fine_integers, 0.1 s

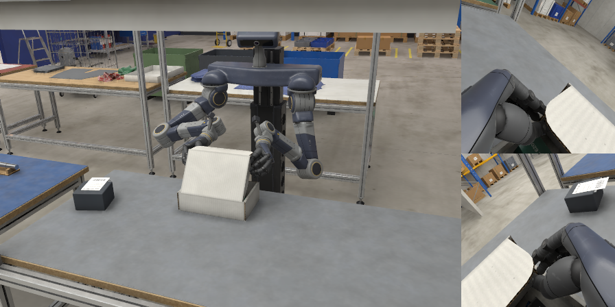R 526 -117 156, 79 43 -43, 48 -88 1, 5, tips 14 35 124, 22 58 127, 4 52 124, -12 57 121, -28 50 110. L 523 119 155, 81 -40 -43, -45 -89 0, 5, tips 13 -33 125, 21 -55 127, 4 -52 124, -12 -60 121, -28 -49 110. Base. Camera 1872 579 793, -86 -34 -37, -36 93 -3
52644,-11667,15629,-23804,-6167,-15031,550,1372,3462,12432,2200,5781,12682,434,5243,12415,-1230,5710,12071,-2778,5022,10954,52278,11939,15450,24049,-5746,15117,526,1312,-3318,12505,2078,-5455,12668,413,-5235,12377,-1248,-6045,12080,-2778,-4928,10961,0,0,0

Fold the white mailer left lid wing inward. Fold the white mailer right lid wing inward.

51545,-11435,13246,-23117,-6369,-15362,0,1466,4135,12312,2047,4517,12262,441,5208,12396,-1230,5810,12071,-2755,5099,10952,51201,11516,13073,23288,-6021,15404,0,1433,-4392,12194,1975,-4191,12264,413,-5217,12367,-1246,-6006,12072,-2784,-4992,10956,2,14,-4
